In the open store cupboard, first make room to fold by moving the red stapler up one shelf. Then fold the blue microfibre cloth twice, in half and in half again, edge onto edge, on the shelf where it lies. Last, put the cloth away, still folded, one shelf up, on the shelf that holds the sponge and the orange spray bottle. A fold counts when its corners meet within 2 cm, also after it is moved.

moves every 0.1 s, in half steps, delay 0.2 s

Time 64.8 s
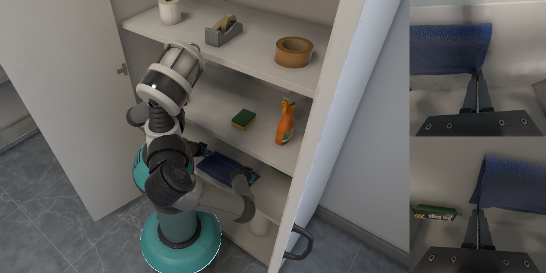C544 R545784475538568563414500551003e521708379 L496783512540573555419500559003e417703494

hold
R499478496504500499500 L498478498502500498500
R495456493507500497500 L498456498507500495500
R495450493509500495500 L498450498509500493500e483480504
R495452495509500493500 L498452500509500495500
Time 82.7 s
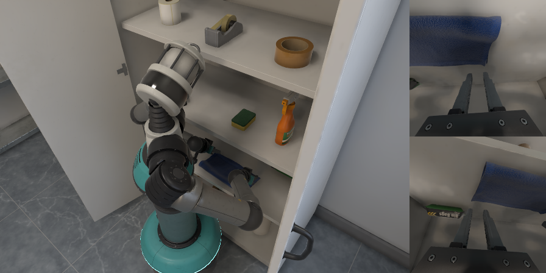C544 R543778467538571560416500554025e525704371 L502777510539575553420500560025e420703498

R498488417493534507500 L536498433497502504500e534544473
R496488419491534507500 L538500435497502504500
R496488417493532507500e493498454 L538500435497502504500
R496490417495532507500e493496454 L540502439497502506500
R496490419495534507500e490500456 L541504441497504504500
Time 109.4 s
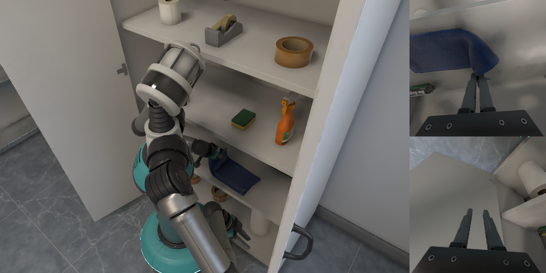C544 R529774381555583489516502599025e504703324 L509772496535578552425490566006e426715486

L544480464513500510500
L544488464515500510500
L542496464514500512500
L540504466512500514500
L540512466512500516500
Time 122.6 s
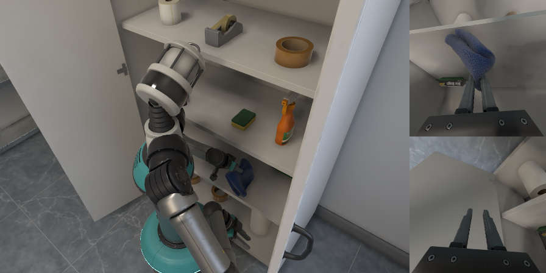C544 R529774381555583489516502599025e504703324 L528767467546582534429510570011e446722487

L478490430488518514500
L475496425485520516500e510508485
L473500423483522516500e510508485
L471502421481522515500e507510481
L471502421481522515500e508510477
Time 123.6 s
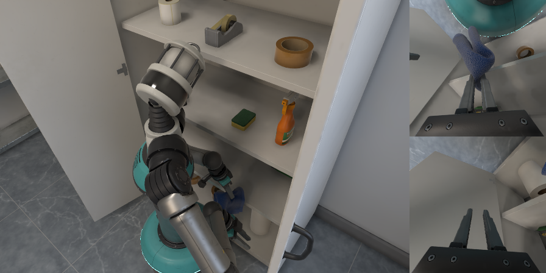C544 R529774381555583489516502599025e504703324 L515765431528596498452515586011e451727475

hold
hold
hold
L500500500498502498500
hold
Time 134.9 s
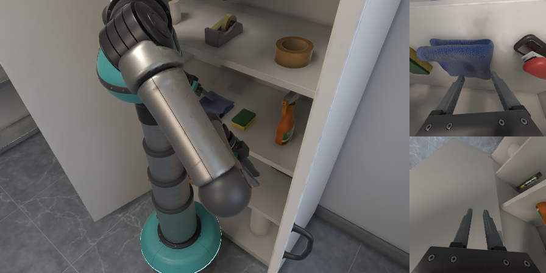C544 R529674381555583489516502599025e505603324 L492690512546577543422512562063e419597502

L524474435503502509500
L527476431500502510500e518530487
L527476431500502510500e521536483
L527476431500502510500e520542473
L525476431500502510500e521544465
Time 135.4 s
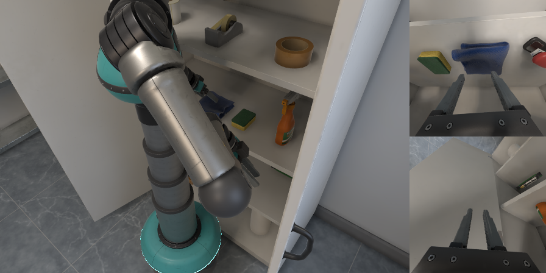C544 R529674381555583489516502599025e505603324 L498684496541580544422505563063e421603498

L525476431500502510500e525546457
L520482450501500506500e521534467
L509492479e510514485
L503498496500500500500
hold
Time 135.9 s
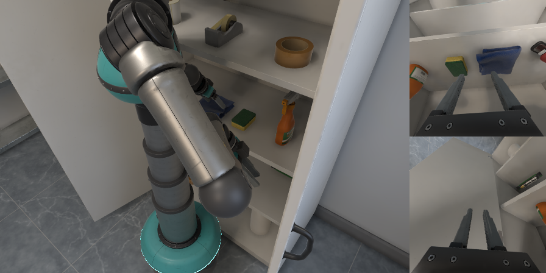C544 R529674381555583489516502599025e505603324 L503679482535583544423499563063e426613490

L500500500500500500460
L509508491501496504460
L524518473506488511460
L536524461510484514460
L539526455510482514500
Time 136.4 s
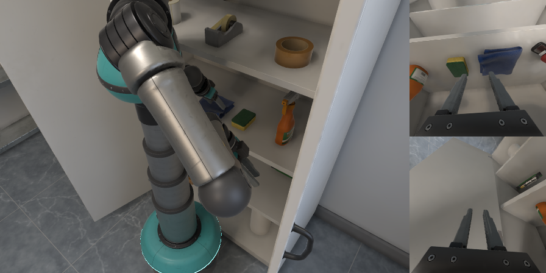C544 R529674381555583489516502599025e505603324 L506681479530583547420495560043e431618485

L538526461510486512500
L539528468513490510500
L538530473515494508500
L540530478517498505500
L539532480518500503500
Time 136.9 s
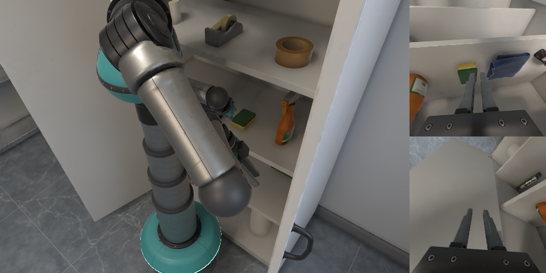C544 R529674381555583489516502599025e505603324 L518689469515578561415478548012e449629465

L539532482518500503500
L530524486512500502500
hold
L500502500500502502500
hold
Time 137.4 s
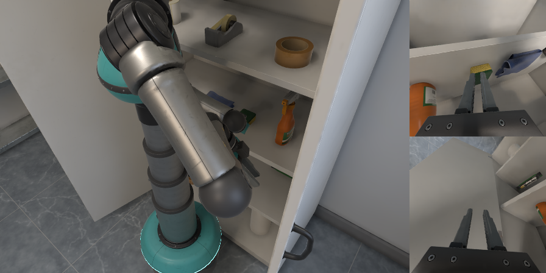C544 R529674381555583489516502599025e505603324 L525695465514570570415472545012e462630456

L500500500500500500488
L491490509496500497500
L477470521488504496500
L467458529483506493500e436494563
L465456531483506493500
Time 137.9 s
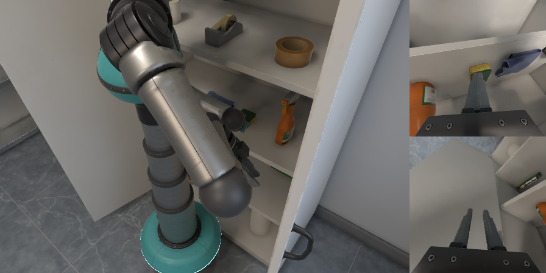C544 R529674381555583489516502599025e505603324 L523692467515573566416474548000e457630460

L464462535485506494500
L465470541489506492500
L462484553493506493500
L458498562495506493500
L458504566497506491500e445454569
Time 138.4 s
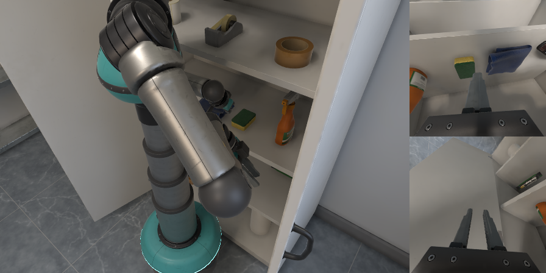C544 R529674381555583489516502599025e505603324 L512683478524580555418487556000e439624478

L457508568497504491500e451448567
L457510570497504491500e454444562
L455510570497504491500e459440559
L455510568499504492500e464438553
L457512568499506492500
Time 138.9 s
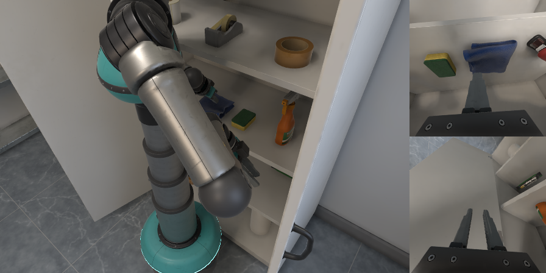C544 R529674381555583489516502599025e505603324 L500685497533579551420495560000e426609495

L464518561499504494500
L476524549501500496500
L484528540503500496500
L487532534
L490524525
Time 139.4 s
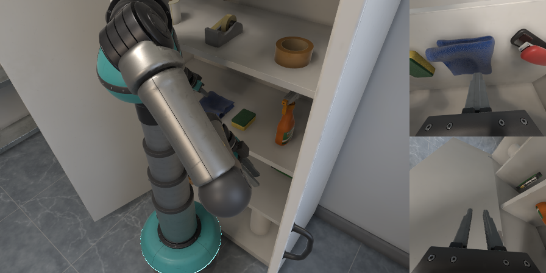C544 R529674381555583489516502599025e505603324 L492690513540577550422500562000e421600502

L496510512
hold
hold
L500514502
L497526506
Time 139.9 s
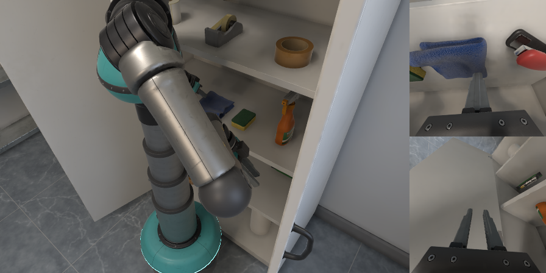C544 R529674381555583489516502599025e505603324 L491694516540577550422500562000e421600502

L495528505e507514491
L495522505e507512495
L493514505e503506496
L491506507e498500500
L491502507e498496502
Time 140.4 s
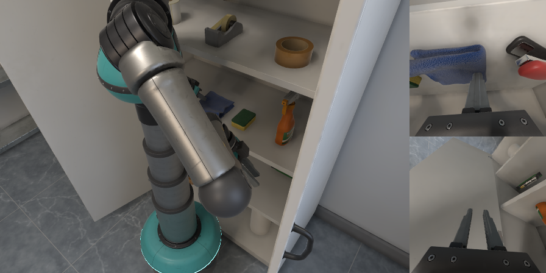C544 R529674381555583489516502599025e505603324 L490699518540577550422500562000e422603500

L493500505e498496502
L495500503e500498500
hold
hold
hold
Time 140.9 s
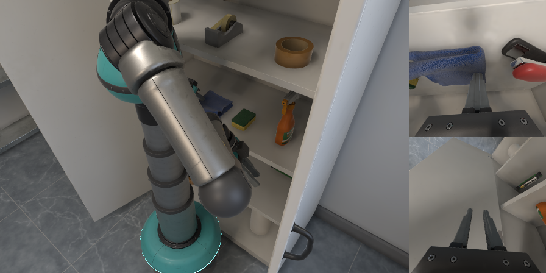C544 R529674381555583489516502599025e505603324 L488700519540577550422500562000e422602500

L498482498
L497466493500498500540
L499462492500500500540
L502466488500500500540
L511470469500500500540e499494508
L522472451498500502540
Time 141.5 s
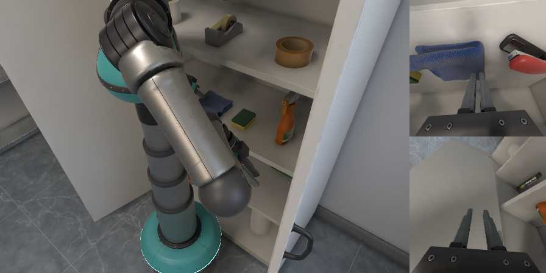C544 R529674381555583489516502599025e505603324 L488693517540577550422500562015e420598502

L527474441495500503535
L528478437495500503500
L526480435495502503500
L528478435
L528478437496500501500e514532474
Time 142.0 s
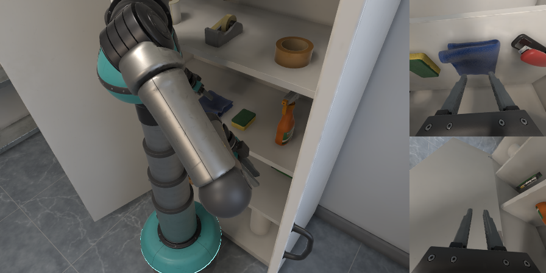C544 R529674381555583489516502599025e505603324 L494686503538579548422500562060e421602500

L528478437495500503500e518532474
L528480437495500503500e519534468
L527482441495500503500e519534466
L516488464
L506496487
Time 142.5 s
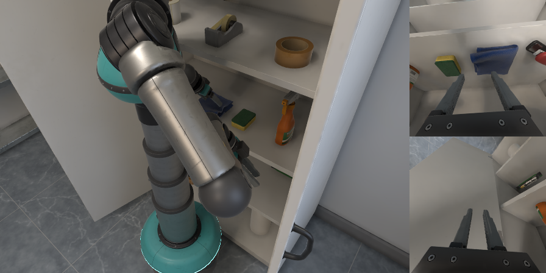C544 R529674381555583489516502599025e505603324 L501680485535582544422500562064e426612491

L500500498
hold
hold
hold
L500500502
L498500502
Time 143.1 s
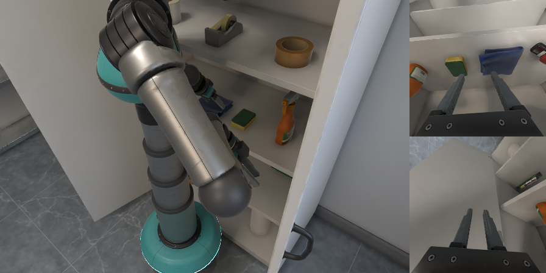C544 R529674381555583489516502599025e505603324 L503679482535583544422500562064e426613490

hold
hold
hold
L492510529502494498460
L483518560507490495460
L477520569509488495460
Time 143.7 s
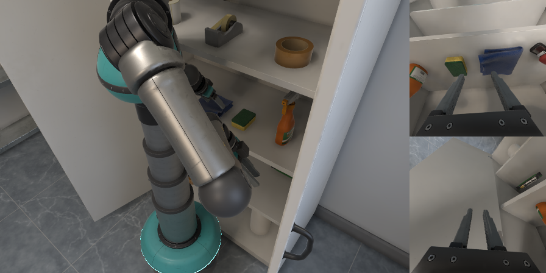C544 R529674381555583489516502599025e505603324 L502679483535583544422500562064e425612491

L478520567509486495460e491484517
L478522567509486495460
L480522568509486497465
L480520564507486497500
L483520560507486497500
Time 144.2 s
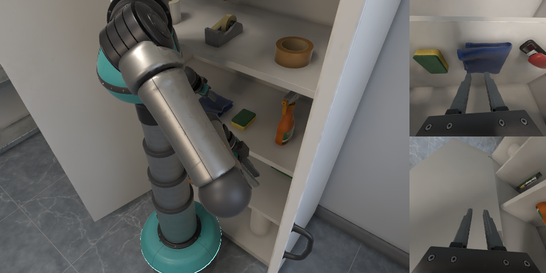C544 R529674381555583489516502599025e505603324 L496685502533577555415499552022e423608494

L488520551507488497500
L494518542504488499500e510506503
L497518536502488498500
L499520536502488498500
L499520534502488498500
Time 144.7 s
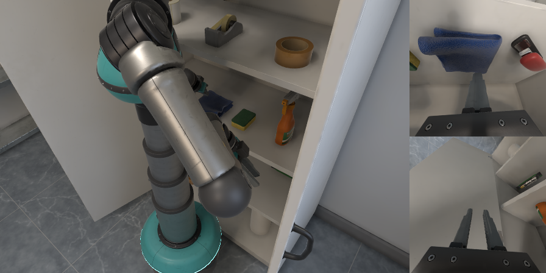C544 R529674381555583489516502599025e505603324 L493690516527573563409499541000e424608495

L497518532502490500500
L498518524502494500500
L496520514
L495520507
L493518505
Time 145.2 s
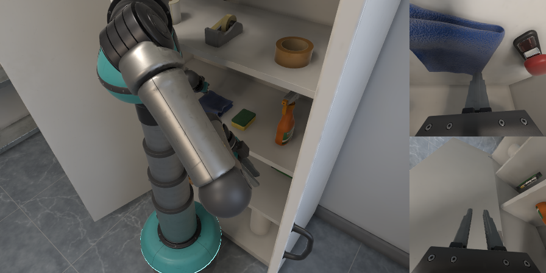C544 R529674381555583489516502599025e505603324 L492696524522572566406499533000e427611493

L491514505
L491510505
L493506505
L495502505
hold
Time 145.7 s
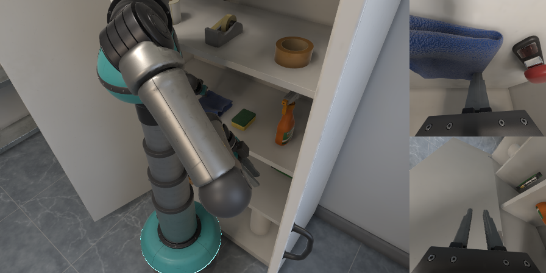C544 R529674381555583489516502599025e505603324 L491700526522572566406499533000e427612493

hold
hold
hold
L497484495
L496468487500500500540e486482512
L499464480500502500540
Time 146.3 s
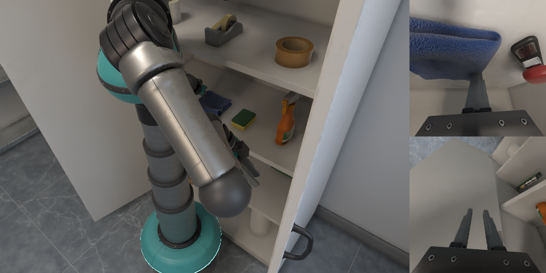C544 R529674381555583489516502599025e505603324 L490698526522572566406499533000e426611493

L504466472498504502540
L511470457496508501540
L517474440493514503540
L521476430493516503536
L523476431493518503500e502500500
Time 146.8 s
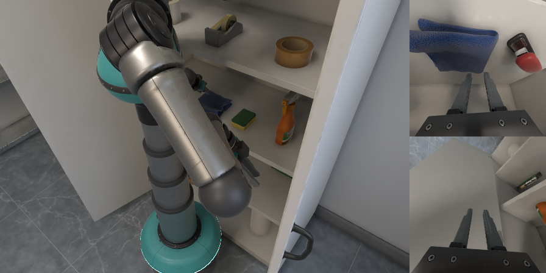C544 R529674381555583489516502599025e505603324 L492690515525574562408499539037e423608494

L523478431491518505500e506502503
L523478431491516505500e507506497
L521478428491516503500e505510493
L521476428491516503500e507512491
L521478430491516503500e510514489
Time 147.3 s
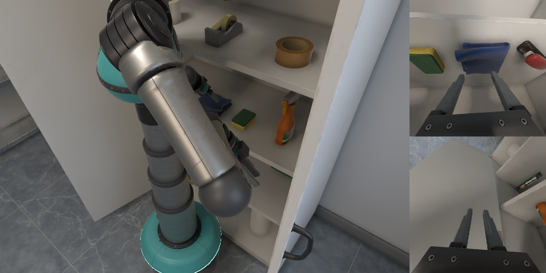C544 R529674381555583489516502599025e505603324 L498683496532580552416499554064e423609493

L520480436493516503500
L512486459496510501500
L504496486
hold
hold
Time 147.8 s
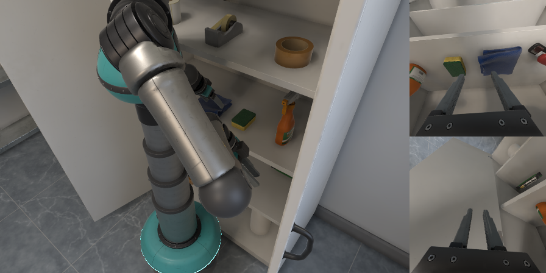C544 R529674381555583489516502599025e505603324 L501679483535583544422500562064e425612491

L517510482501500504484
L534520463503500507500
L541522454505498509500
L539522455505498509500
L539522455503500509500
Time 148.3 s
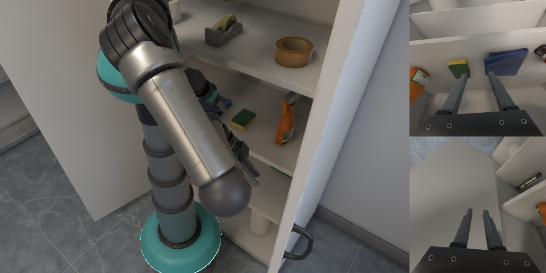C544 R529674381555583489516502599025e505603324 L507683476531583546421495562048e432619483

L539522455503500509500
L539524453503498509500e557526454
L539524455503498507500
L539522455503498507500
L537520457503500509500
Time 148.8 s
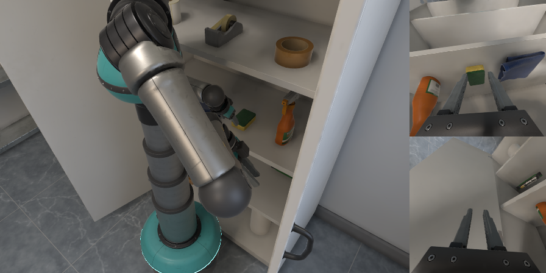C544 R529674381555583489516502599025e505603324 L518689464524584549421487560048e447628469

L522512473
hold
hold
L500500502
hold
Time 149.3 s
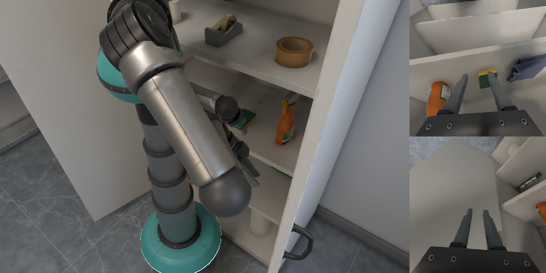C544 R529674381555583489516502599025e505603324 L523692458521584550422483560048e454629462

hold
hold
hold
hold
hold
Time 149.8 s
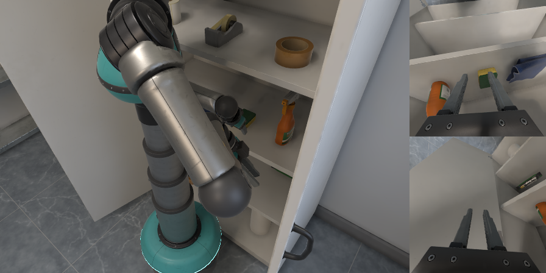C544 R529674381555583489516502599025e505603324 L523692458521584550422483560048e454629463

hold
hold
hold
hold
hold
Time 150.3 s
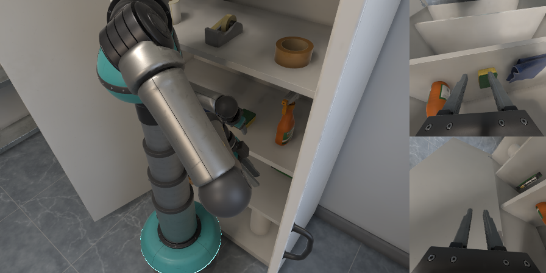C544 R529674381555583489516502599025e505603324 L523692458521584550422483560048e454629463

done
